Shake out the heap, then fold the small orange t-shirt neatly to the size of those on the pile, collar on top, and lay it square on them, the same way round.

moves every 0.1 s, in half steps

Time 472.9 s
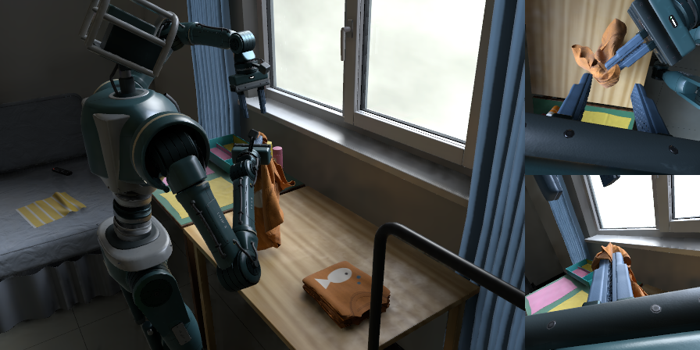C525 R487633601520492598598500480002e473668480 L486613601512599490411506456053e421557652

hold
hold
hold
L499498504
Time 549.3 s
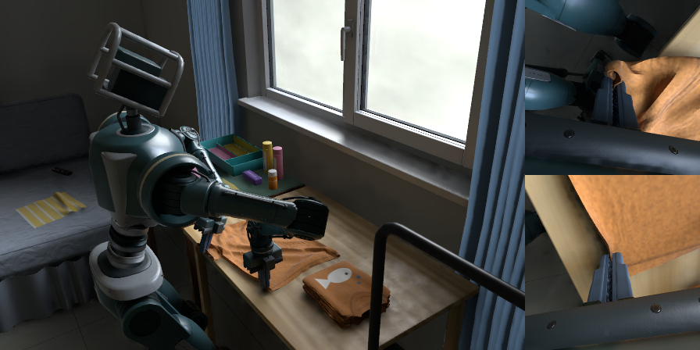C525 R486733544500600500586500550002e515640486 L434730593467593481555535576003e419654665

hold
hold
R500498500
R500498500499500502500 L500498500
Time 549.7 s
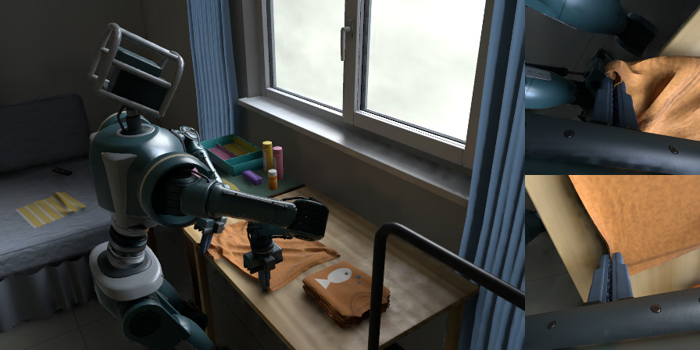C525 R486733544500600500586500550002e515640485 L435730593468593481555535576003e419654665

R502492501 L502488501501504498500
R504486501497498503500 L503474503501506496500
R503482503496498505500 L507468505499506496500
R504482506498498506500 L508468507499506497500
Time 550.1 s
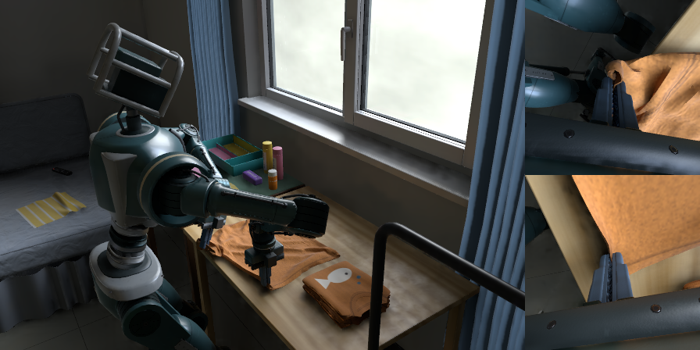C525 R487730544497600498586503551002e515638485 L436725594469593482559534574003e419652666

R506482506498498506500 L512470508501506498500
R509482505499498504500 L514472509501506498500
R509484505497496503500 L514474509499506497500
R510484508496496505500 L515474512499506497500
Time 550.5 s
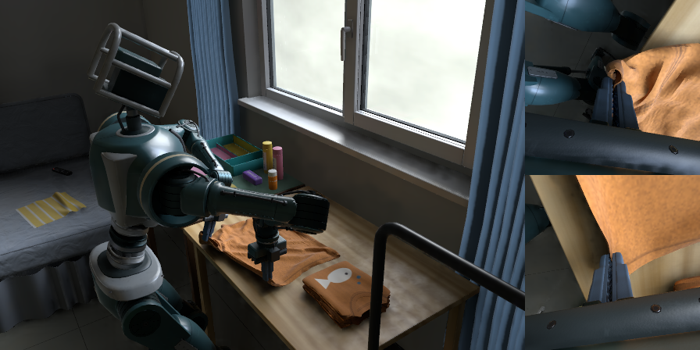C525 R488726545495600496585506553002e515636485 L438719596470594483562533571003e419648667

R512484508495498507500 L519474513499506497500
R514484509495498507500 L520474516499508497500
R514486509495498507500 L523472519496510499500
R515486512495498509500 L527472520496510499500
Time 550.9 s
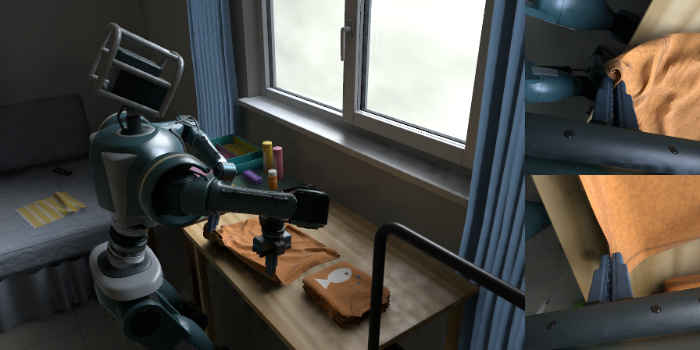C525 R491723547489599493583513554002e516634487 L443713599470594483567533566003e419644669

R516486514497498509500 L531476521496510499500
R518486515497498509500 L532478524499510497500
R519490513495498509500 L532484524499510497500e503480503
R520494516495498509500 L532490524496512499500
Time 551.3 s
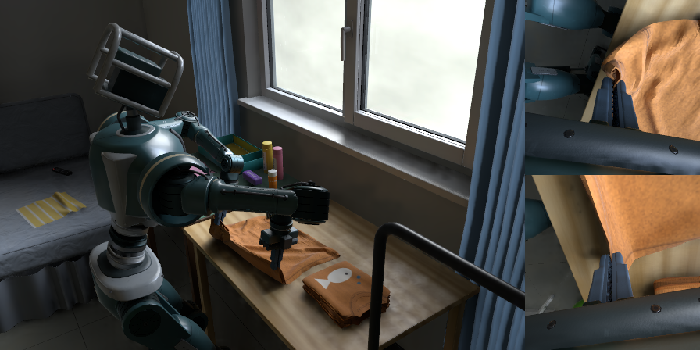C525 R495721550483598490581520555002e516632490 L449709604471594483572533561003e419641669

R518498515495498507500 L534496525496512501500
R517500512495498507500 L534502525496510501500
R519502513497498509500 L536506525494510500500
R520504516497496509500 L535510527494512500500
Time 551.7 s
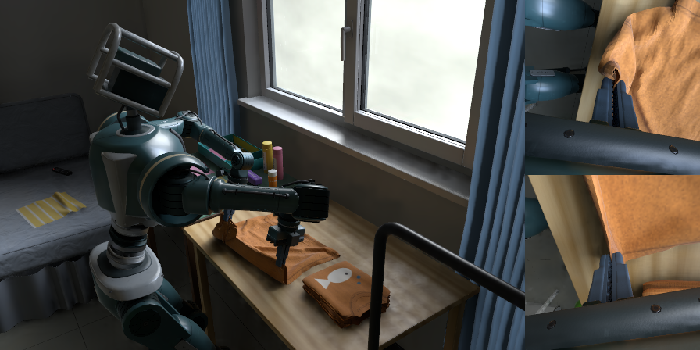C525 R499721553477596487579527555002e517633493 L457709609469593482577536553003e421640669

R518506515495496509500 L537512528493512502500
R519508513495498507500 L536514525495512502500
R517508512497498508500e501504526 L534514525496510501500
R517508512497498509500 L532516524496510501500
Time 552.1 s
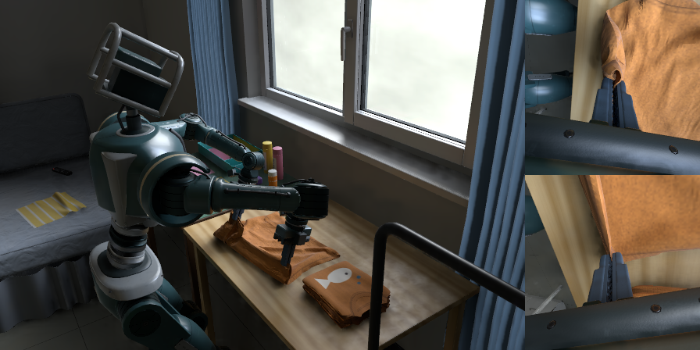C525 R503722556472594483576533556002e517635499 L464712615466592480580539545003e423642667

R515508512495498507500 L528518523494508500500
R513510511494500504500 L527520520494506500500
R513510511494500504500 L525522519494506500500
R513510511496498505500 L526524518494506500500
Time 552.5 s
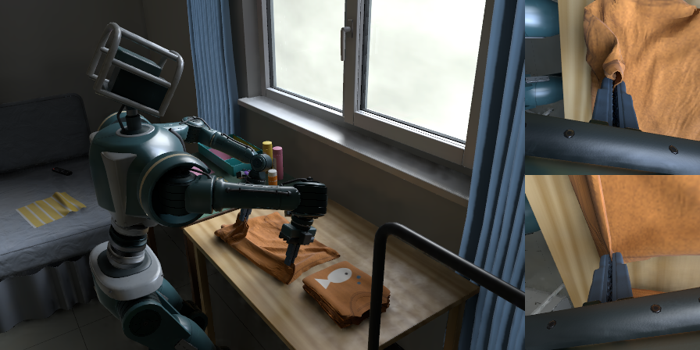C525 R506724559468592479574538555002e517637504 L469716619464591478582542539003e425645665

R514512509494498504500 L524528517494504500500
R514514509494498504500 L522530516496504501500
R512514508494498504500 L520532516496504501500
R510514508494498504500 L518536515494504500500e519512483
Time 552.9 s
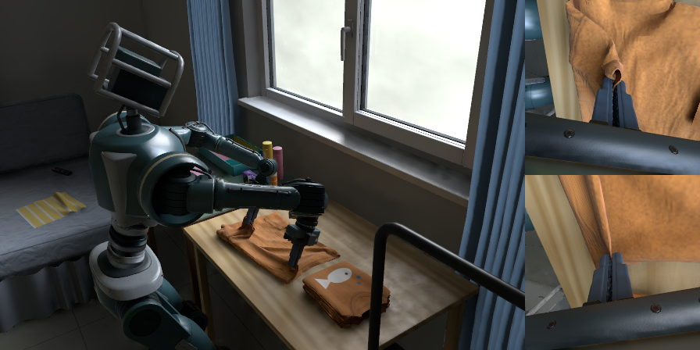C525 R508727560465590475572543555002e517640509 L474723623463589475583544535003e428648661

R510516508494498504500 L519538513494504500500e515516482
R508516507494500504500 L517536512494504500500
R505510504 L508524507
R502504501
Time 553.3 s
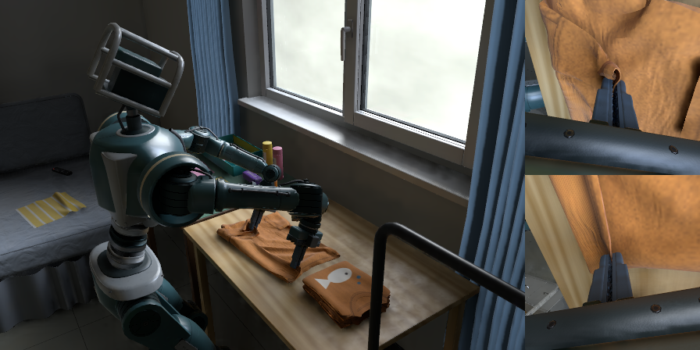C525 R510730562463589472571546553002e516643514 L477729625462588472583545531003e431652658

hold
R500500500
hold
R500500500500500500520 L500500500500502500519
L502500501
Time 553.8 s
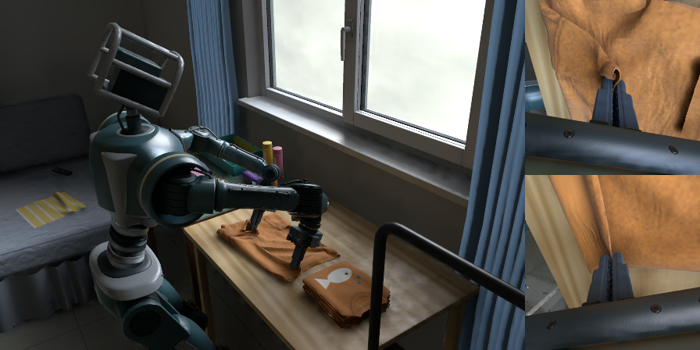C525 R510730562463589472571546553007e516643514 L476729625462589473584545531005e431652658

R501500503502498501500 L502500501499500502500
R501498503 L502500501
R503498503 L503500503
R506494506501500498500 L509496510501498498500
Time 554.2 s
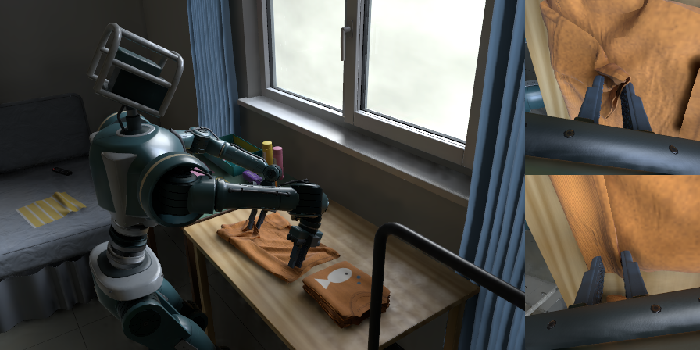C525 R510729562463589473570546554022e516643514 L477729625462588472583546531022e431652657

R511492510501500496500 L516494514504496495500
R517490512502500494500 L523490519506496496500
R521488514504500495500 L525486519506496496500
R520482516506500496500 L526482518509496493500
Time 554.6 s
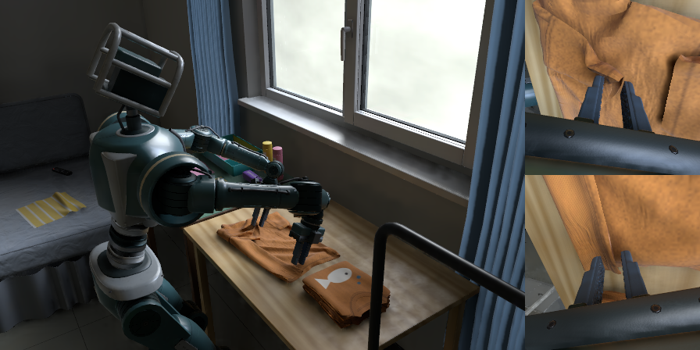C525 R513727564466590474572543555022e516641515 L481727628465590474584542535022e432651657

R518480515508500494500 L520478516512494491500
R518474515509500493500 L517470512513494492500
R518470515509502493500 L517464512513494492500
R520466516511502493500 L516460510512496489500e497464514
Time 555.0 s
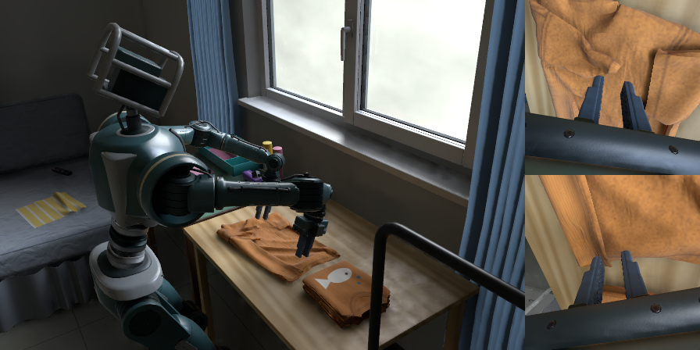C525 R517722568470593480574536557022e516638513 L485721631471594481584534542022e432646659

R517466512509500493500 L513458511512496491500
R510478508506500496500 L506472506508498494500
R503492503
R500500500500500500500 L500500500
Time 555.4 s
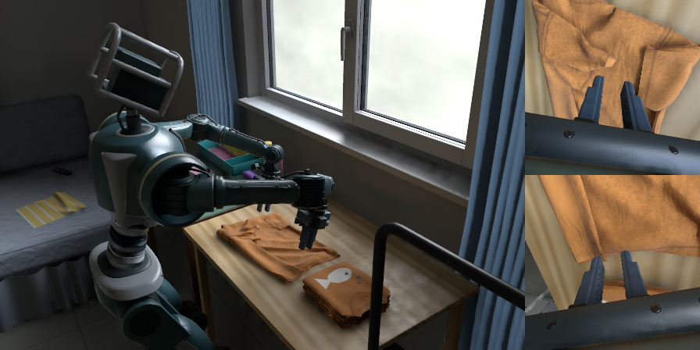C525 R519717570473595485575531558022e517635512 L487715633476596487585527545022e431641661

hold
R504500501501500498514 L502500501500498500518
R521502512505500493500 L512502513504496495500
R542504525507500487500 L527504526506496489500
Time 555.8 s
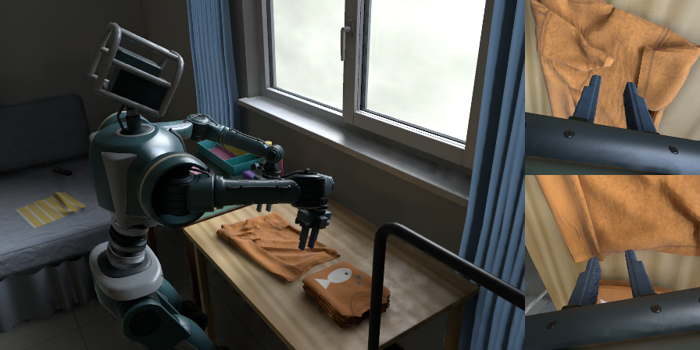C525 R521718570475596486576528559036e517635512 L488715634478597487585526546034e431641661

R559506538510502482500 L537504539509494486500
R568508543511502481500 L544504545510492482500
R571508544512502479500 L545502548513490481500
R571508544512502477500 L545502548513490481500
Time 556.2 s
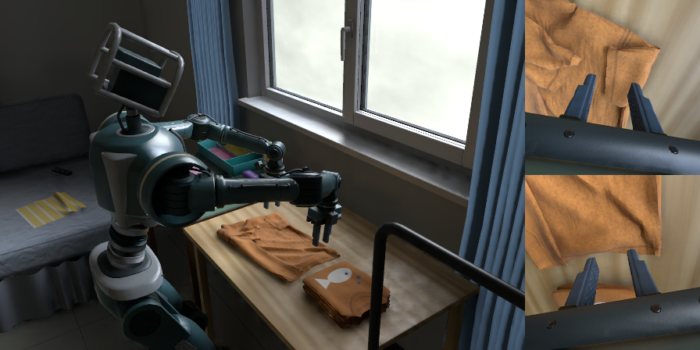C525 R535719579488599493579514559036e516636518 L496716643490599494584512552040e432641661

R563506539512502479500 L540504542510492484500
R553504531510500482500 L532504535509494486500
R531502520 L519502519
R512500508501500496500
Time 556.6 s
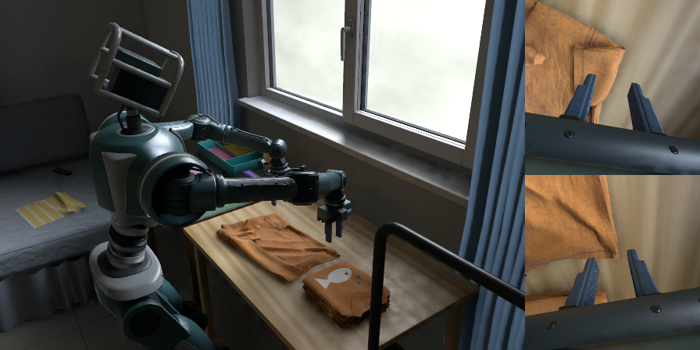C525 R545720586500600500580500560036e515638523 L503716650499600500582501557040e432641660

L502500501501500498500
hold
hold
R500514500 L502520501497502503500e512504489
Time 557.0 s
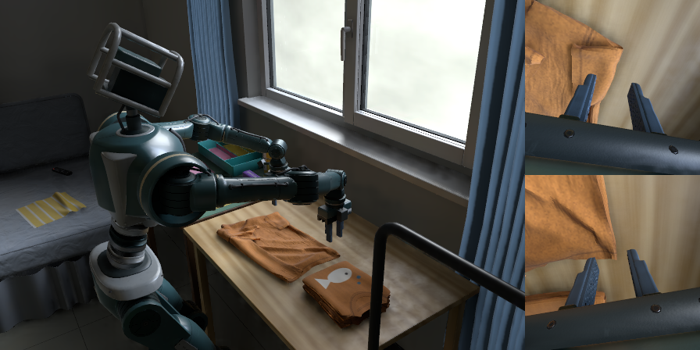C525 R546720586500600500580500559036e514638523 L503716650500600500582500557040e432641660

R500528500499502502500 L506538502495502507500
R500536500499502504500 L506546500495502509500
R499530502499502504500 L506542502495504509500
R499526502 L504536501495504507500
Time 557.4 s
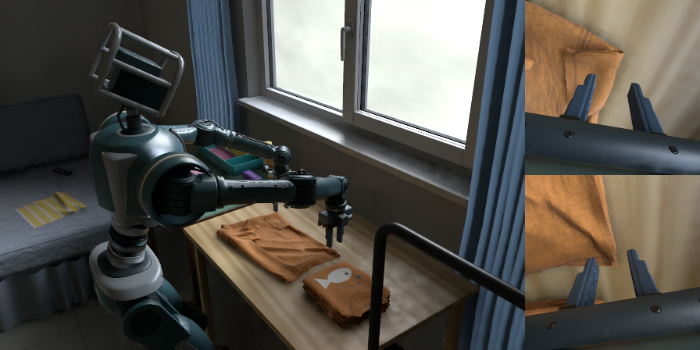C525 R546726586498600499581502558036e513642526 L504725650494600496583507555040e437646654

R499524502499502502500 L503530499496504505500
R500524500 L500528500499502504500
R500522500 L500524500499500502500
R500520500 L500520500
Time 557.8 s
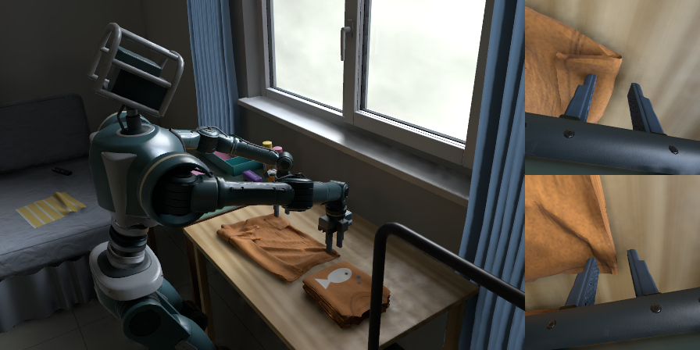C525 R546731586497600499582503558036e511645528 L504731650491599494584511553040e440650650

R500518500 L500514500
R500510500 L500508500
L500504500
hold
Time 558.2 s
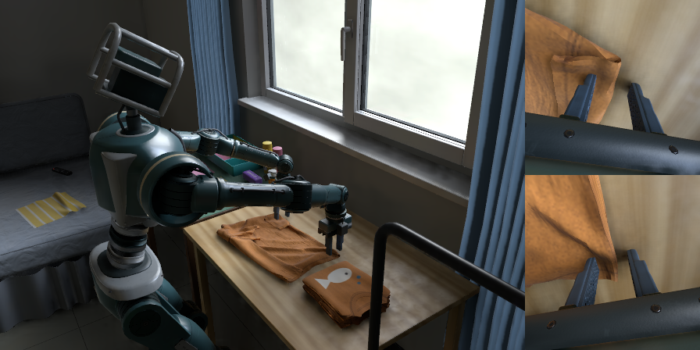C525 R546734586497600499582503558036e511647529 L505733650491599494584511553040e440651649

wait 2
R500502500 L500502500
R500504500 L500504500
L500506500
R500504500 L500504500
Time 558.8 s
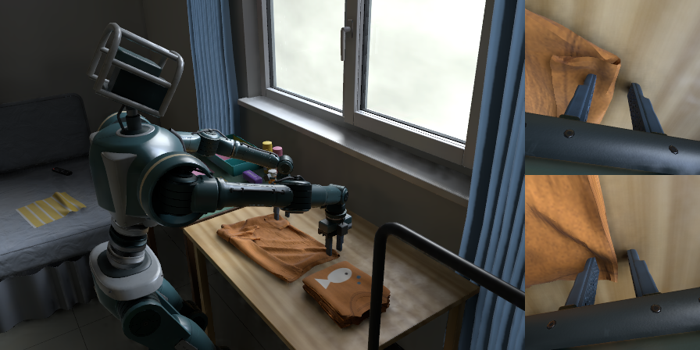C525 R546734586497600499582503558036e511647529 L505734650491599494584511553040e440652648

R500506500 L498504499
R498506499 L498506499
R498504499
R500504500
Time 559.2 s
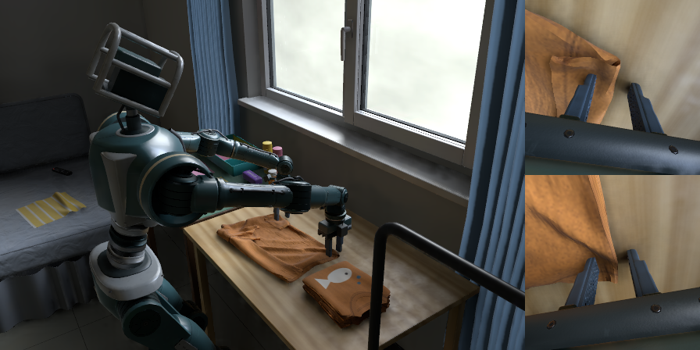C525 R545735586497600499582503558036e510648529 L505734650491599495584510553040e440652648

R502506501
R500506500
R500506500
hold
hold
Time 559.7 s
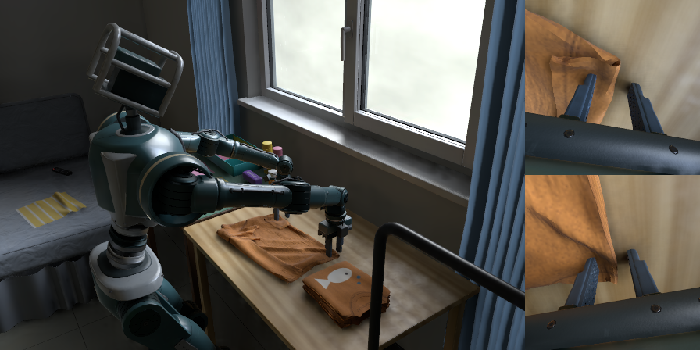C525 R545735586497600499582503558036e510648530 L504734650491599495584510553040e440652648

R500506500500500500463 L498506499499500502460
R497506497 L493506495
R492504493 L488506492
R490504492 L486504491
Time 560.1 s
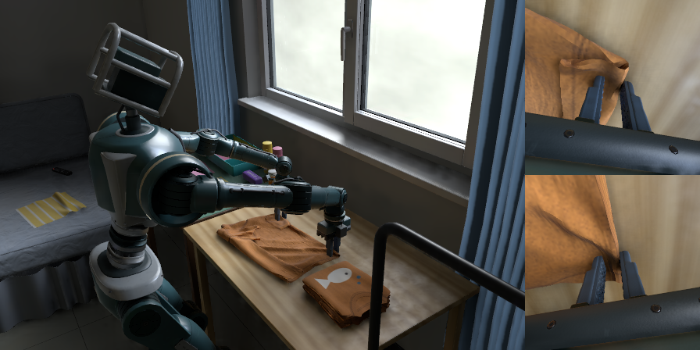C525 R544735585497600498582503558015e511648529 L503734649491599495584511553017e439652649

R492504493 L488504492
hold
R499506497 L496504499
hold
hold
L498506499
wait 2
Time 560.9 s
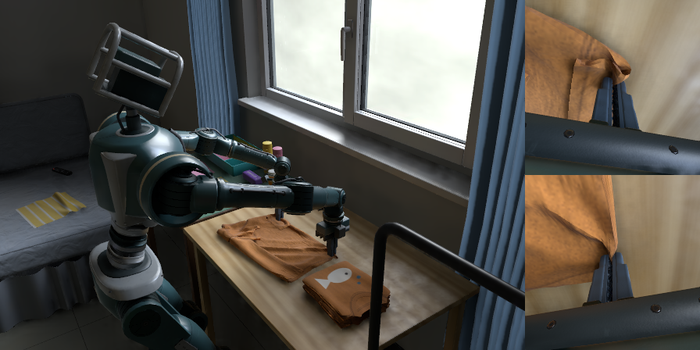C525 R543735584497600499582503558002e511647527 L502734648491599494584511553004e438651651

R499496497501500498500 L496496499501500496500
R497490497501500496500 L495486496505498493500
R497484497502498494500 L493478495505498491500
R497482497505498493500 L494474494505498493500
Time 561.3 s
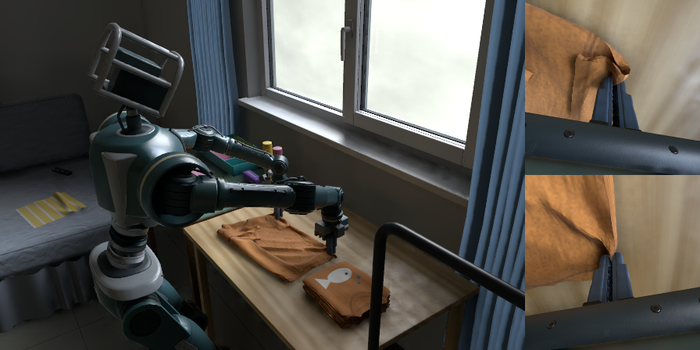C525 R543733584500600500581500558002e513645524 L501731648495600497584506554004e435649655

R498482495505498493500 L493476495505498493500
R493484495504500495500 L492478493505498491500
R493484495502500494500 L490480492505498491500
R494486494502498494500 L488480492503498492500
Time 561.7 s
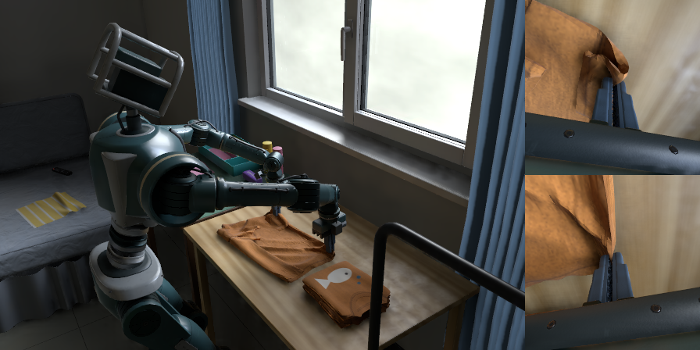C525 R542730583504600502581495558002e515641519 L499727646501600501583499556004e430646660

R494486494505498493500 L486482491503498492500
R490488492505498493500 L484482490505498491500
R488486492505498493500 L483480488505498491500
R489486490505500491500 L482480485505498491500
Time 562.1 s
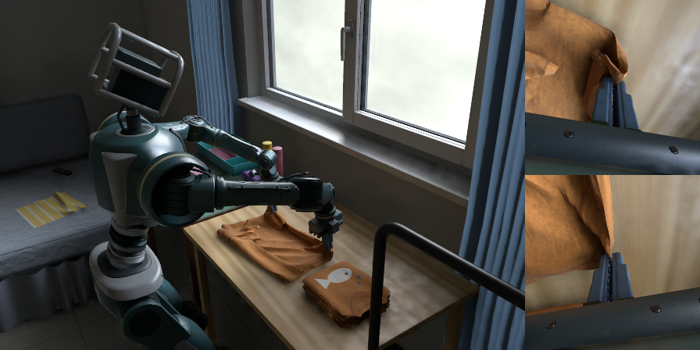C525 R540727581509599505580489560002e516638514 L496723644507600504582492557004e426643665

R487488489505500491500 L480482484505496491500e479480518
R485490488503498491500 L478484484505498491500
R485492488503498492500 L478488484503498491500
R485496488505500493500 L477494481503498491500
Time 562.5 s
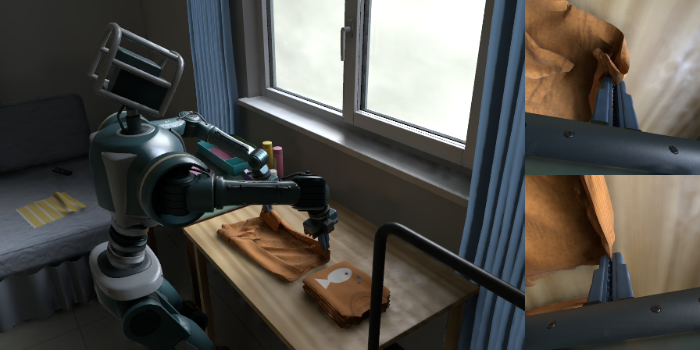C525 R537725579516598509578482560002e517635509 L492719641514599508580484558004e422640668

R485498488505500491500 L475498481506496489500
R483500488506500489500 L475502481507496487500
R481504487507500487500 L473508480505496487500
R481506487506500489500 L473510480505494487500
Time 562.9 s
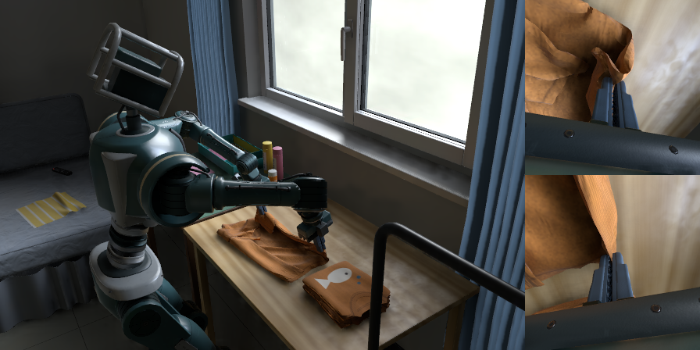C525 R533725576523596513577474559002e517634504 L487719637522597512577475559003e417641670

R483506488506500489500 L475512481507494487500
R486506486506500489500 L477512481507496487500
R485508488507498492500e500500483 L478514484505496491500
R487508489506498494500 L479514486505496493500
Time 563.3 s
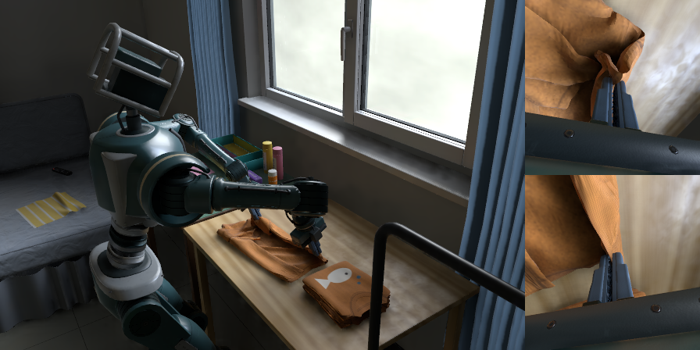C525 R530726574530594517574466558002e517634500 L482722633530594518572466560003e415644671

R490508492506500496500 L481514487506498496500
R490510492508500496500 L481514487506498496500
R490512492508500496500 L483516488506498494500e506508494
R490512492506500496500 L483518488506496494500e506510494
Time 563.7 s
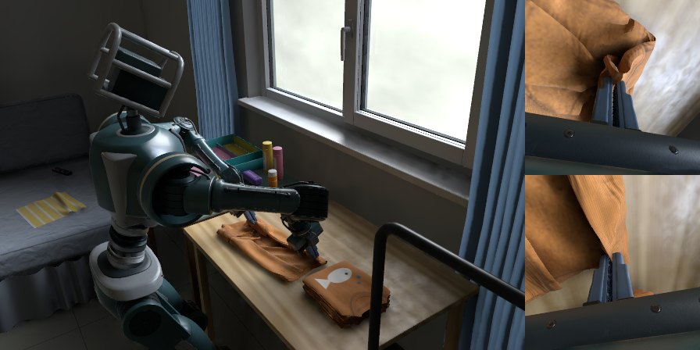C525 R528728572532592522573461556002e517636497 L478725630533592522570461560003e415647670

R489512494506498496500 L487518489506496496500e505516493
R493510495506498496500 L489518490506498496500
R497508497505500498500 L494510494
hold
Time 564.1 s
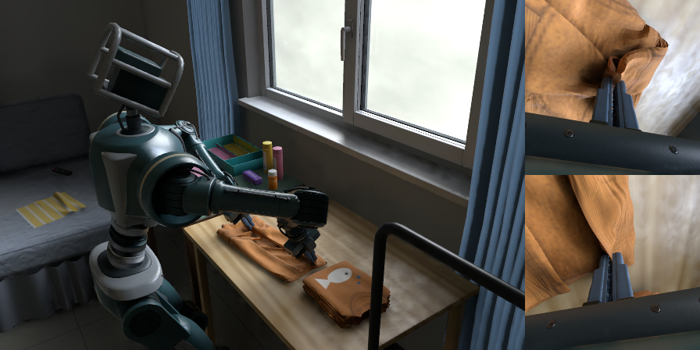C525 R526730571535590526572457555002e516639495 L475728628535590526567456560003e416650669

R500500500
hold
hold
R497500497501500498500
R495500496 L498500499
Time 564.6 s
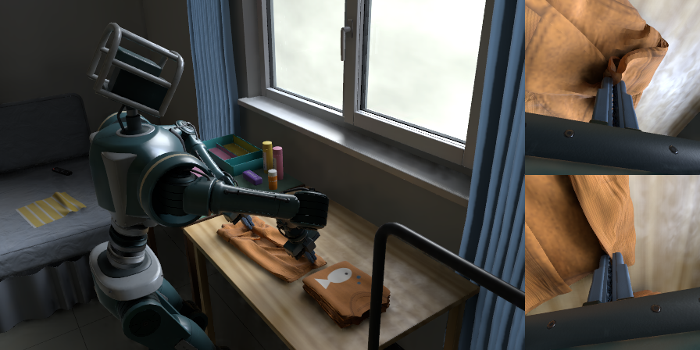C525 R526730570535590527571456554002e516639494 L475728628535590526567456560003e416650669

R494500494501500496500 L498500499501498498500
R494500494 L496500499
R492500493501500496500 L497498497
R493500495
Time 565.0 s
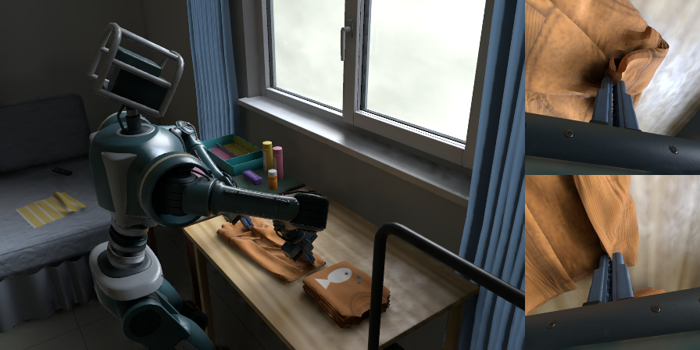C525 R524730569537589527570454554002e516639493 L475728628536589527567455560003e415650669

R493500495501500498500 L499500497501500498500
R493500495501500498500
R495500496 L498500499
hold
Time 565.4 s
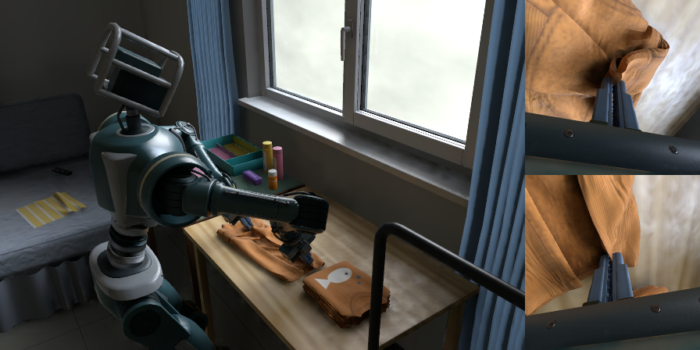C525 R523730568538588528570453554002e516640492 L475728627537589527566455560003e415650669

hold
hold
R500500500500500500519 L500500500500500500518
L498500499
R498500499502500501500 L499498497
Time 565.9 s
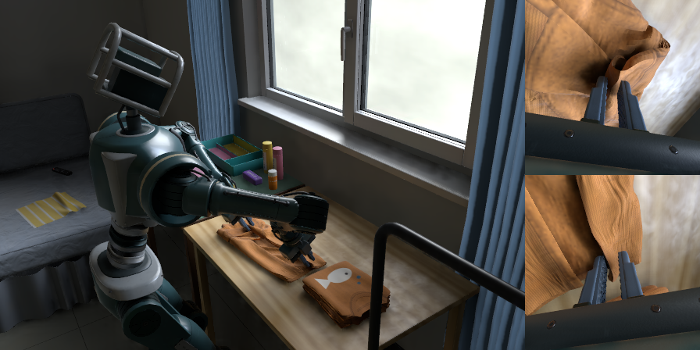C525 R523730568538588528570453554020e516640492 L474728627537589527566455560019e415650669

R497498497 L497498497502500501500
R494496494 L492496493
R489494490499500502500 L487494489499500504500
R483492488497500503500 L483490488
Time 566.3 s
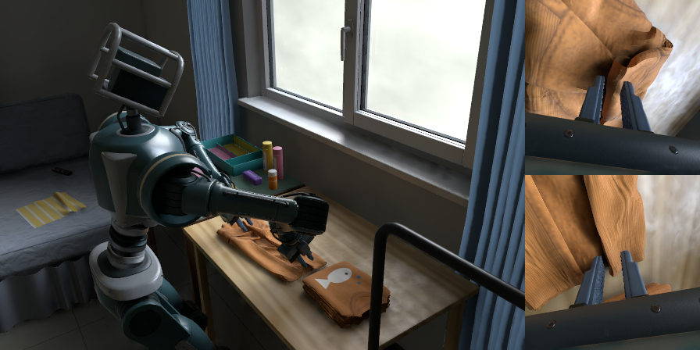C525 R521729567537589528570454554021e516640490 L473727626535590527567456560021e416650669

R480488484496500505500 L483486488496502505500
R479484488494498506500 L484482490495506509500
R480480491490494505500 L487476493493510513500
R479472493488494504500e505472510 L488470498490514516500
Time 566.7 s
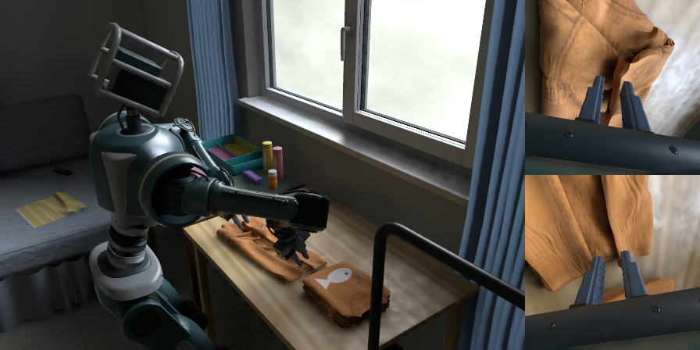C525 R517725564533591524571459558021e516637489 L469723624530593522573463558021e414648670

R480464495488494504500e505468510 L489464500490514516500
R480458497488494504500e505464510 L490458505492514516500
R481458500490494505500 L491458507493514514500
R489472500493496502500 L494470506495508509500
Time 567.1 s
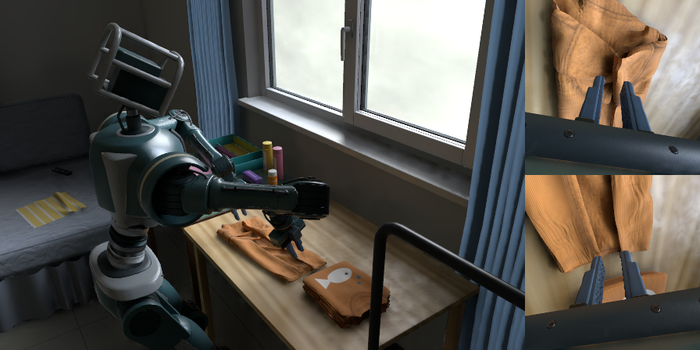C525 R513717564530594518569466564021e517630491 L467714625522597513582475552021e412640673

R496488501
hold
hold
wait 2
R491498507500494500529 L502500507499506502529
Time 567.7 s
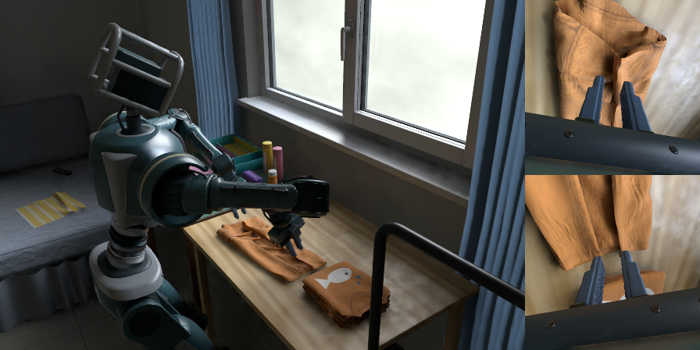C525 R513716564530594517569466564021e517629491 L467714625521597513582475552021e411639674

R478496514498490499500 L505500517499512504500
R467494522496484499500 L506500525501516504500
R460492528496480501500 L506500530501520504500
R451492536496476501500 L509500535500526506500
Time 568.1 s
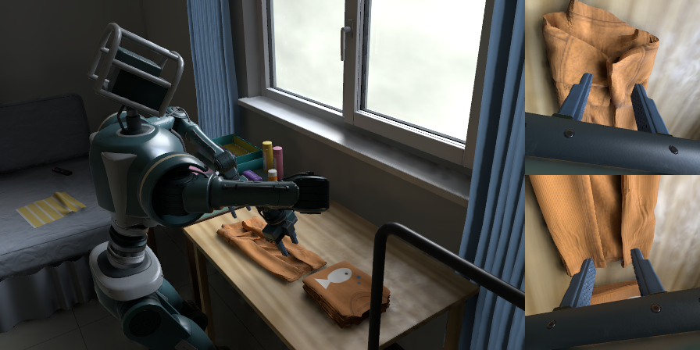C525 R507715568528594518561468572049e517629496 L468714629519598510588478543051e409637675

R444492540496474499500 L509500539500530506500
R440492545494470498500e500492566 L511502542499532508500e487482506
R439492546494468498500 L511502542501532509500e492478506
R440494549494468500500 L511500540501534509500
